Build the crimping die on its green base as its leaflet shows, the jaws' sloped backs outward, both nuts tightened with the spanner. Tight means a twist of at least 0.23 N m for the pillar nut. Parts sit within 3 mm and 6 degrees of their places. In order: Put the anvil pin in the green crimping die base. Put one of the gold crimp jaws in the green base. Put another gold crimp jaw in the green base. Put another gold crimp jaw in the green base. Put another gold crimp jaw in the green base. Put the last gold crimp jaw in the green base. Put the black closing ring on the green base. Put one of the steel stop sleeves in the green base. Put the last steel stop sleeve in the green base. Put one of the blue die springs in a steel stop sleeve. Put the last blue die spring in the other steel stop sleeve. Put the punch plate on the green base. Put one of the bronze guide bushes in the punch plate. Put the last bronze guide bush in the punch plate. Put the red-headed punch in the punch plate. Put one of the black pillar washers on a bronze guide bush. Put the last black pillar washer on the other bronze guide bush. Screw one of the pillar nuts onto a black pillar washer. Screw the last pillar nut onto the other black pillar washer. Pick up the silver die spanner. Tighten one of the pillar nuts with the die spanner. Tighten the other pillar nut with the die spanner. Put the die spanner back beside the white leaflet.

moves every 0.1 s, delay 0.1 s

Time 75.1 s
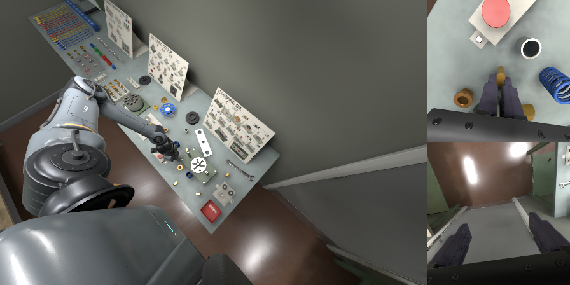C569 R620587180500600500430500572094e562509131 L435730312500600500523500597011e393599328 E545569

L522465497500486500500
L528461496500482500500
L530460495500481500500
L531461495500481500500
L532463496500480500500e516497510
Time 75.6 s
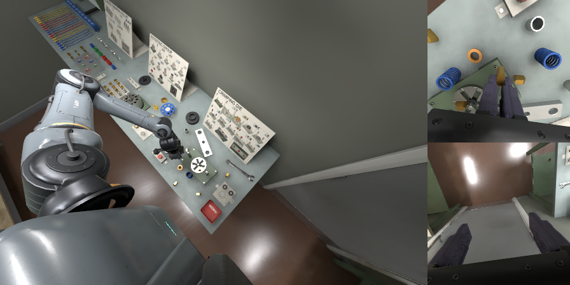C569 R620587180500600500430500572094e562509131 L448710310500600500493500600011e391593330 E545569

L536476495500477500500
L540492494500475500500
L541511493499475500500
L539525494499475500500
L535532494500477500500
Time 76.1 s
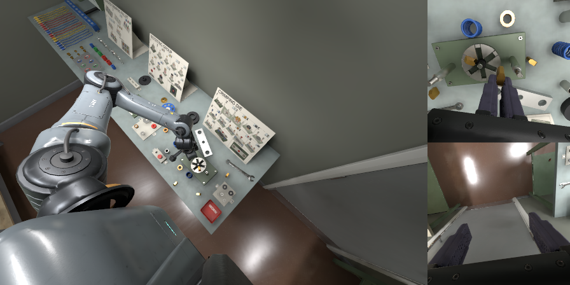C569 R620587180500600500430500572094e562509131 L469705307500600500451500587011e406599335 E545569

L531532495501480500500
L519527497500488500500
L508520499500495499500
L501510500
L500503500
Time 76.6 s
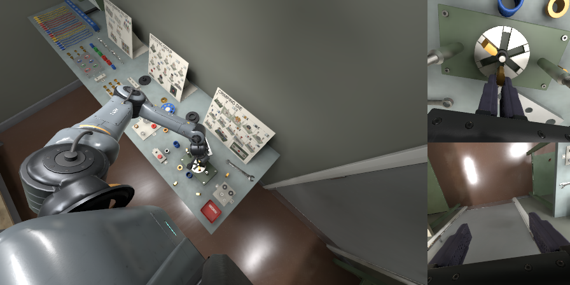C569 R620587180500600500430500572094e562509131 L479719305500600500430500572011e420612332 E545569

L500500500500500500500
hold
L500500500
L501505500
L501510500
L500510500e505502500
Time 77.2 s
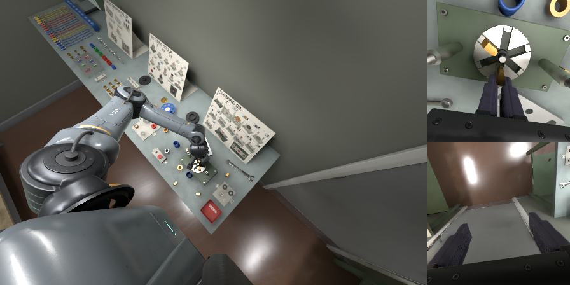C569 R620587180500600500430500572094e562509131 L480721305500600500430500572011e421613332 E545569

L500508500
L500508501
L500508500
L500505500
hold
